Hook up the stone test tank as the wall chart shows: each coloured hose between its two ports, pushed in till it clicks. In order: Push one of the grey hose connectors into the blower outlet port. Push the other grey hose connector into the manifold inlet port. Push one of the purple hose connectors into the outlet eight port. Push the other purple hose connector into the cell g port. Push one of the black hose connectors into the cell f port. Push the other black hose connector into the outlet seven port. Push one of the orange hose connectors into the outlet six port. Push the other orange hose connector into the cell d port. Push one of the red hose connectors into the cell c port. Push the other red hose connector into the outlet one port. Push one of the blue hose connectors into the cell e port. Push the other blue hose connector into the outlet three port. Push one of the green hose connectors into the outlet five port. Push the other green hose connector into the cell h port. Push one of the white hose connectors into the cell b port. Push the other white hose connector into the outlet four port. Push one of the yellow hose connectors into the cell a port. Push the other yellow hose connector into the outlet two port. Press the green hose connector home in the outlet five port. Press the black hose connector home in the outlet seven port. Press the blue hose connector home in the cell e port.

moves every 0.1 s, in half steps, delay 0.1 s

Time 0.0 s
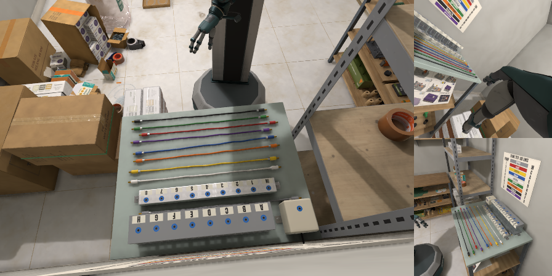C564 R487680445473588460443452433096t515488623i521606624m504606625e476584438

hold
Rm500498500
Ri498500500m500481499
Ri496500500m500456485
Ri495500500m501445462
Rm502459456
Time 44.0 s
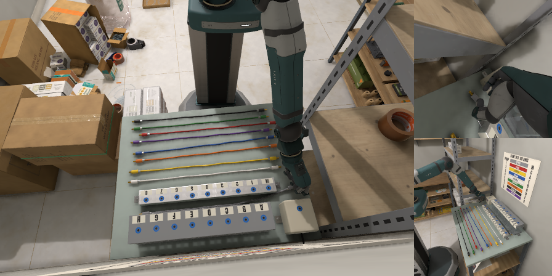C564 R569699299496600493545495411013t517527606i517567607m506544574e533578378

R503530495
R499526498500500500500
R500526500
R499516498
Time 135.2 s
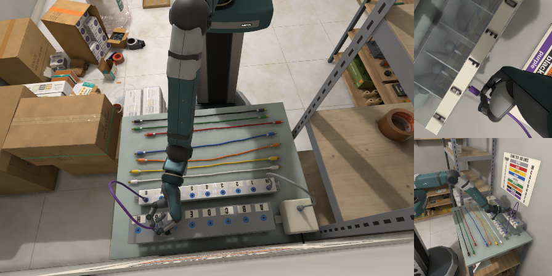C564 R455672260426524437565499424000t512540606i519555608m506544565e486590371

Rt507513492i503488492m500501498
Rt507514492i503487492
hold
R499518502
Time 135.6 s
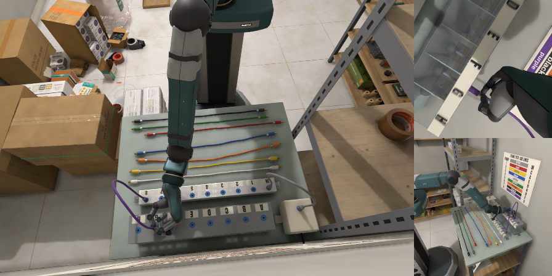C564 R455673260426524437565499424000t512541606i519555609m507545563e486591371

hold
hold
R499520502m500500499
R499522502
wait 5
R499516502t507512493i503489492m500500501
R499510502t506504497i501496496m500499505
R498504501t505494499i500504498m500497508
R498500501t504491501i499507500m500499509
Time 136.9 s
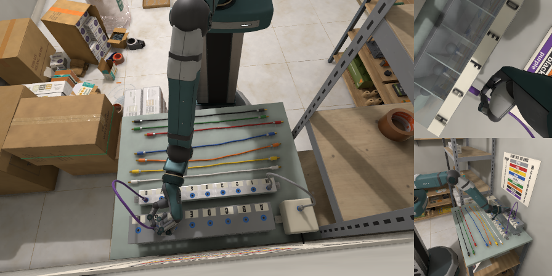C564 R455673260426524437565500424000t512541606i519555608m507545564e486590371

R498498501t505490502i499508501m500500507
R496494501t502494501i499505501
Rt501498500i500501500
hold
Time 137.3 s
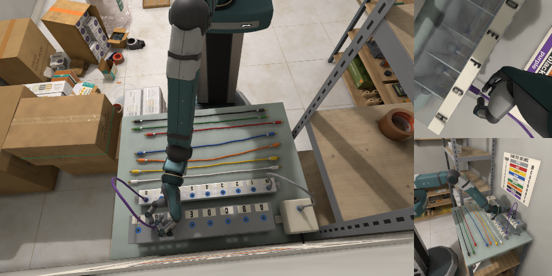C564 R455672260426525437565500424007t517531607i518563608m507543573e486589371

Rt500501500
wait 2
R512494513t500497500i500503500
R523488529500498500500
R518484547
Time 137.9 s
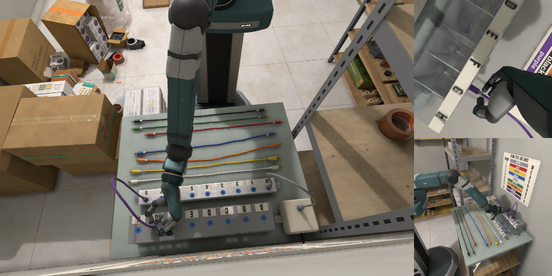C564 R456672261426525437565500424007t518531607i518563608m507543574e486588372

R507484558
R503486566
R504486570502502499500
R507488575
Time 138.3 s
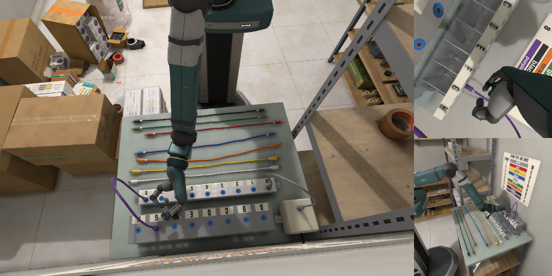C564 R459669273427525437565500424011t518529607i518566608m507543574e487578374

R510490578504500499500
R515492579
R517492578504500499500
R520494577504500499500
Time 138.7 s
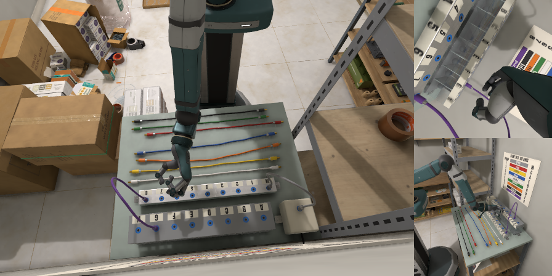C564 R462666289427526437565501424011t518529607i518566608m507543574e488567378

R525496578503498497500
R539498582505500482500
R551500589509504466500
R561506588510504457500
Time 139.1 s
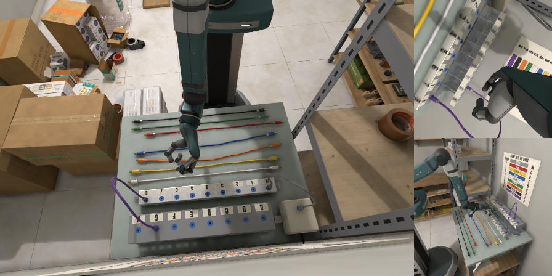C564 R469665306429533438566500425011t518529607i518566608m507543574e490559382

R572510581509504454500
R579512571511504453500
R586512565514502454500
R592512559516502456500
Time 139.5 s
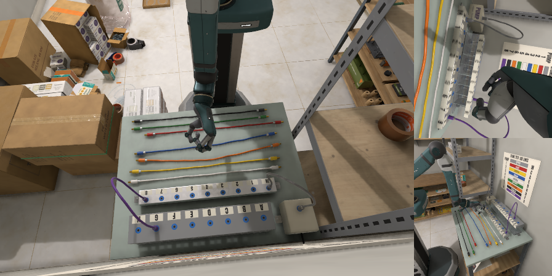C564 R484668323442558443561484422011t518529607i518566608m507543574e496551387

R596514551517500458500
R596514551516498462500
R596514557515498466500
R591512563518500463500
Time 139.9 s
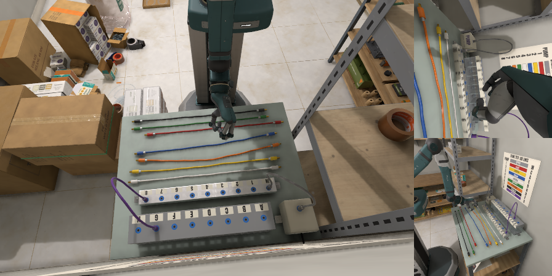C564 R507672337465580452554475420011t518529607i518566608m507543574e507546391

R588512566524506462500
R584512567535508463500
R582512568543510469500
R583512572547510474500
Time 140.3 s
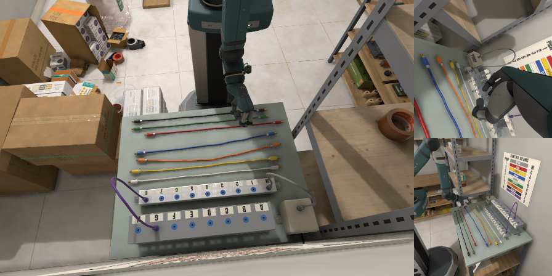C564 R525675352487595470544479413011t518528607i518566608m507543574e516541397

R584510573546510478500
R584510573542510481500
R582514574536510481500
R576522569530514481500
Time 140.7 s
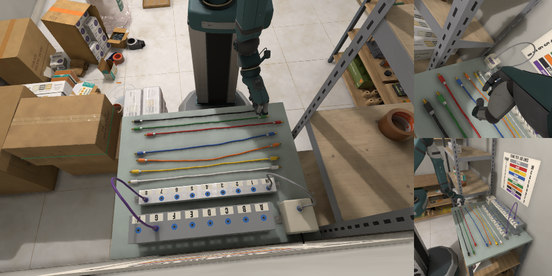C564 R540677366500600498536498407011t518528607i518566608m507543574e522538404

R567534560524516481500
R551550548508506483500
R537562535492496486500
R525572520484494488500
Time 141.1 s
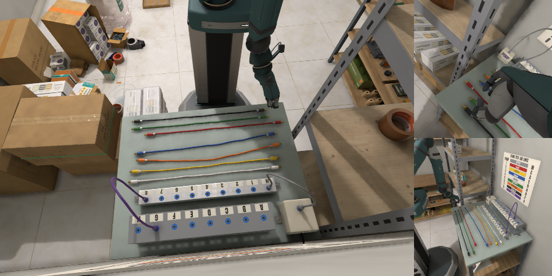C564 R555686380514598511530507405011t518528607i518566608m507543574e536547400

R514572511484496488500
R504546507490498493500
R501516502
hold
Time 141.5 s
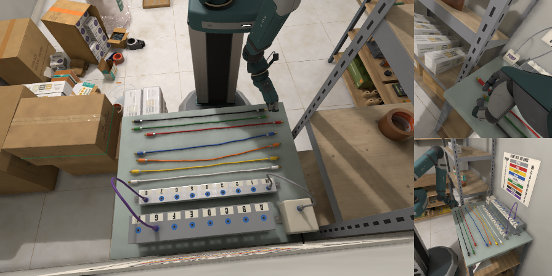C564 R558698381520598503532496405011t518528607i518566608m507543574e543561392

hold
R500500500
hold
hold
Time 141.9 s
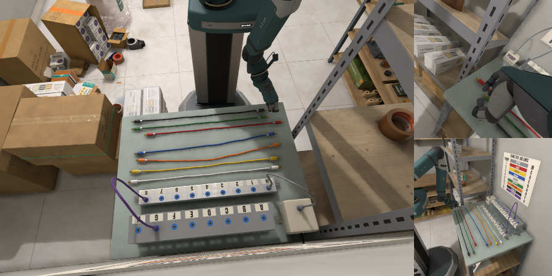C564 R558698381520598503532496405011t518528607i518566608m507543574e543561392

R498518501503514489500
R499536502506526477500
R499540502505520482500
R498534501
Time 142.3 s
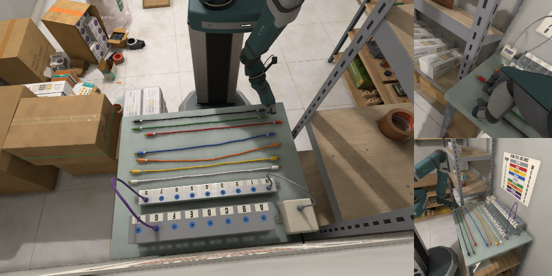C564 R558702382530595503521496402011t518528607i518566608m507543574e545567389

R487524500499500502500
R478516496498498507500
R470508496499498511500
R465502496501498512500
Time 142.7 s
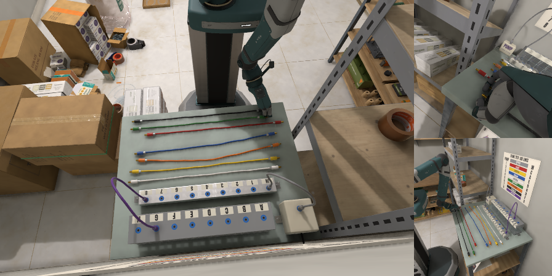C564 R555707381528596502520496402011t518529606i518566608m507543574e545574386

R465500496502498514500
R465500496501498512500
R470502496498502507500
R476504497494504500500
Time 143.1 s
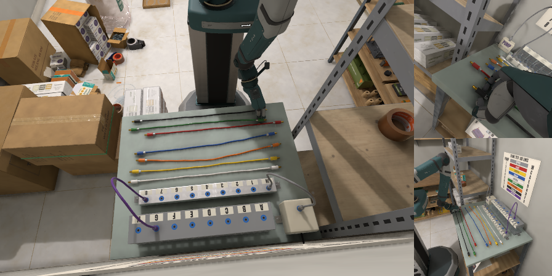C564 R547707381520598503522499402011t518529606i518566608m507543574e540572384

hold
hold
Rt498499501
hold
